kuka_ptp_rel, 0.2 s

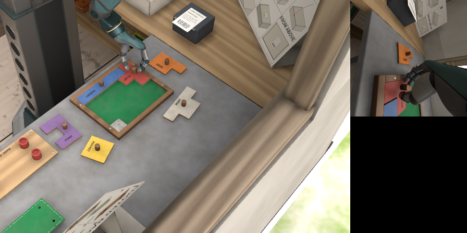R joints -14 82 130 -76 -41, 379 71 38, 33 -32 -89, 70 72 0, 26, tips 15 27 124, 24 67 126, 7 67 125. Torso joints 878. Base. Camera 1255 -688 1311, -39 45 -80, 69 72 7

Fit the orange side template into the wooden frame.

PTP_REL {A1 -0.61, A2 -2.04, A3 1.65, A4 0.38, A5 0.07}
GRIP(26.0)
